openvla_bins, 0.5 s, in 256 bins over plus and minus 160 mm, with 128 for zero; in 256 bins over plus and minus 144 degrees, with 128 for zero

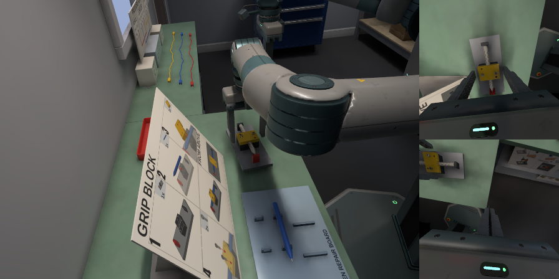R 198 -243 966, 9 76 64, -11 -63 77, 3. L 116 -14 854, 9 77 64, 98 -20 10, 82. Base. Camera 597, -9 -77 -64

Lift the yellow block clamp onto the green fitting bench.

128 128 128 128 128 128 1 128 129 128 128 128 128 43 128 128 128
